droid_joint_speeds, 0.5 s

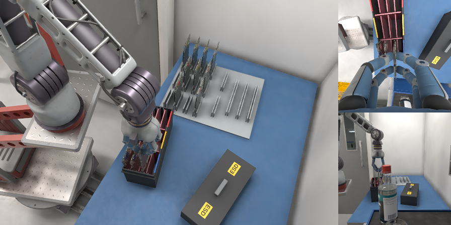R joints 24 5 125 0 52 -15, 642 -152 241, -3 2 -100, 99 -16 -3, 0, tips 18 -7 146, 18 9 146, -18 9 146, -18 -8 146. Torso joints 384. Base. Camera 763 -469 916, -8 54 -84, 99 14 0

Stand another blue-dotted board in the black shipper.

[0.00, 0.27, 0.17, 0.00, -0.44, 0.00, 1.00, 0.000, 0.000, 0.000, 0.000, -0.002, -0.002, 0.000, 0.003, 0.002, 0.000, 0.000, 0.000, 0.000, 0.000, 0.000, 0.000]
